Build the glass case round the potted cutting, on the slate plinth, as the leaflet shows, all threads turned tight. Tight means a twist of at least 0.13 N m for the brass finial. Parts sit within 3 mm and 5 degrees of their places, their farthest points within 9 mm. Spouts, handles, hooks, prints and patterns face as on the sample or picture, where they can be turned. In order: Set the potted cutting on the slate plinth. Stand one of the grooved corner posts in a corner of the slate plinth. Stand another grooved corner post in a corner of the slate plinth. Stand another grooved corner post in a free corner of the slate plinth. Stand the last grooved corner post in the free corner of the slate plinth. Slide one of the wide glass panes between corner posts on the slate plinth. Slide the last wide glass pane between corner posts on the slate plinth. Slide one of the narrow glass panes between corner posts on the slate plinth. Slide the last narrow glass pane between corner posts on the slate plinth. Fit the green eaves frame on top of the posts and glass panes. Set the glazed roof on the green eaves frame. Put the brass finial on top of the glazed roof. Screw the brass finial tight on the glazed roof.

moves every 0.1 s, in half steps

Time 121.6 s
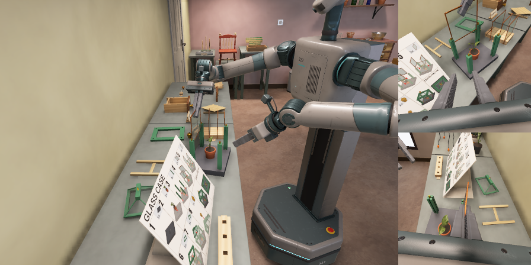C529 R491617499481569430403500526002e525600623 L535621448450569553573500568040e638558366

R502590504
R502592504
R500592503
R502586501
R502572501
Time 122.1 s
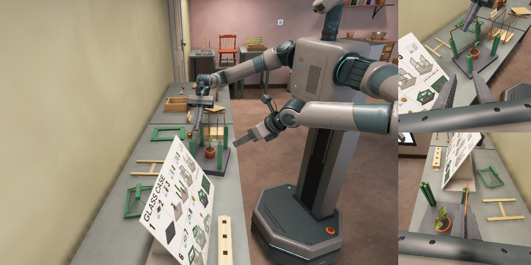C529 R491636499482569430403500526002e530610624 L535621448450569553573500568040e638558366

R503554502
R503538502
R502528501
R502518501
hold
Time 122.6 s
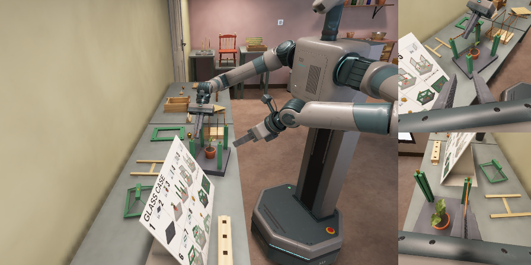C529 R491645499482569430403500526002e533614624 L535621448450569553573500568040e638558366

hold
hold
R502504501500500500520
hold
R502500501499500502500
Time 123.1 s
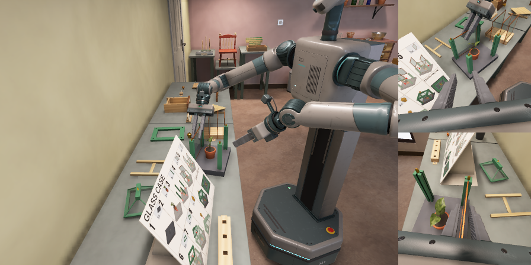C529 R491646499482569430403500526022e533615624 L534621448450569553573500568040e638558366

hold
hold
hold
hold
R502478501
